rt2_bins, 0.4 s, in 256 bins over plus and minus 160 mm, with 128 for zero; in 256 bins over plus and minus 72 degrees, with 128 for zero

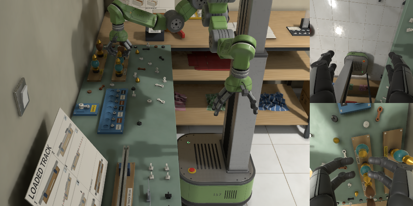R 541 -60 123, 1 0 -100, 99 -15 1, 30, tips 18 -24 130, 18 23 129, -18 22 130, -18 -22 129. L 54 565 209, 0 0 -100, 100 7 0, 126, tips 18 74 147, 18 -74 147, -18 -74 147, -18 74 147. Base. Camera 348 1728 1016, 0 -83 -56, -100 0 -1

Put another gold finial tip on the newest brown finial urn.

0 117 139 134 128 128 177 191 128 128 128 128 128 128 128 128 128 128 128 128 128 128 128 128 128 128 0 128 128 128 128 128 128 128 128 128 128 128 128 128 128 128
